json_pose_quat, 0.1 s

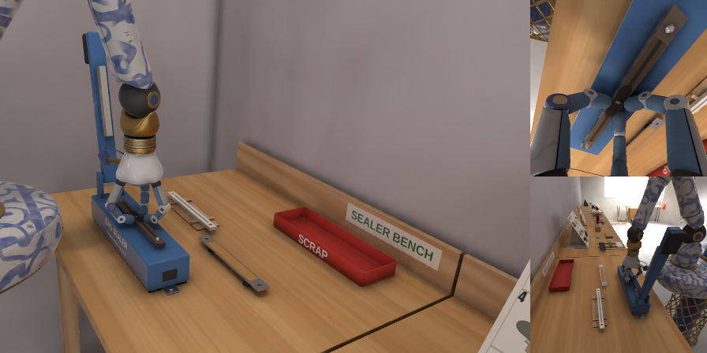R 377 15 68, 0 0 -100, 100 -1 0, 20, tips 0 -20 132, 13 10 131, -14 10 131. Base. Camera 57 -813 490, 57 75 -33, 81 -57 9
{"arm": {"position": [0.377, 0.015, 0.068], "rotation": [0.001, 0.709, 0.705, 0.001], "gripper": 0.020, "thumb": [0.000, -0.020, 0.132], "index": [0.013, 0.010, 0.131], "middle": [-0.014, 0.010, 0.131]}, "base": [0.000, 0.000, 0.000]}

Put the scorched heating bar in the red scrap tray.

{"arm": {"position": [0.378, 0.014, 0.073], "gripper": 0.005, "thumb": [0.000, -0.014, 0.129], "index": [0.011, 0.006, 0.129], "middle": [-0.011, 0.006, 0.129]}}
